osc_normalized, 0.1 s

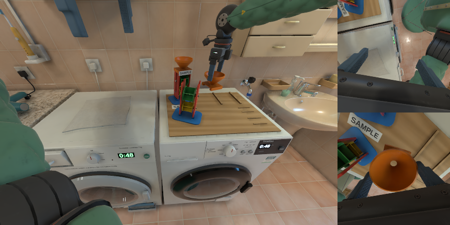R 732 20 1049, 0 0 -100, 95 -32 0, 95. L 345 232 1241, 0 0 -100, -100 -1 0, 110. Head 21 37. Camera 140 34 1243, 74 28 -61, 36 -93 0

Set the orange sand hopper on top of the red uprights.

[-0.043, 0.004, 0.095, 0.001, -0.002, 0.113, -0.55, 0.000, 0.000, 0.000, 0.000, 0.000, 0.000, -1.00, 0.000, 0.000]
